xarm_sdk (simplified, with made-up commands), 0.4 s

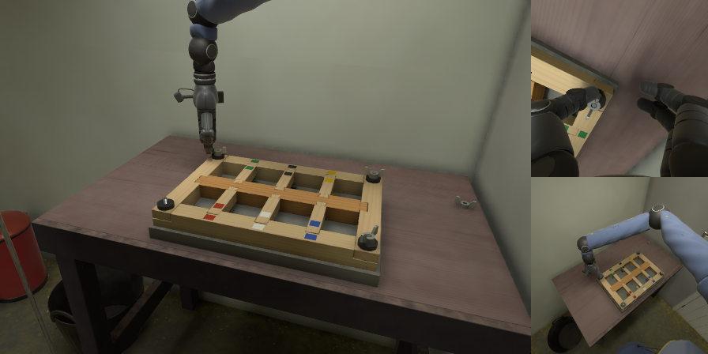R 769 -251 100, 0 -1 -100, 96 27 0, 63, tips 0 -45 168, 15 41 170, -15 41 169. Base. Camera -218 -532 499, 89 10 -45, 12 -99 3
arm.set_servo_cartesian([768.7, -251.0, 99.7, -179.7, 0.2, 105.7])
arm.set_gripper_position(353)
arm.move_thumb(0.0, -44.8, 168.4)
arm.move_index(15.2, 40.9, 169.8)
arm.move_middle(-15.2, 40.8, 169.4)
base.move(0.0, 0.0, 0.0)

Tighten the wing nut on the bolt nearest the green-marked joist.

arm.set_servo_cartesian([794.5, -267.9, 99.4, -180.2, 0.0, 93.4])
arm.set_gripper_position(337)
arm.move_thumb(0.0, -41.6, 168.8)
arm.move_index(15.2, 40.6, 169.5)
arm.move_middle(-15.2, 40.0, 168.9)
